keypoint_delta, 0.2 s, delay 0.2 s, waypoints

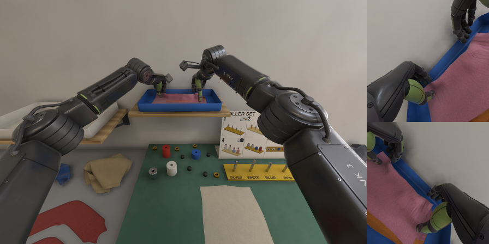R 67 216 614, 0 99 17, -21 -16 96, 79, tips 15 0 125, 21 94 125, 4 94 125, -12 94 122, -27 93 108. L -112 217 640, 0 91 41, -27 40 -88, 21, tips 15 -28 125, 21 -64 125, 4 -65 125, -12 -65 122, -28 -67 109. Base. Head 0 32. Camera 613, 0 52 85, 100 0 0

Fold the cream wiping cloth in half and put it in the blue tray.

R500495496500500509501498499t500500500i500500500m500500500r500500500l500502500 L499498502498504490504496508t500505500i500494500m500494500r500494500l500494500 B500500500 E501500
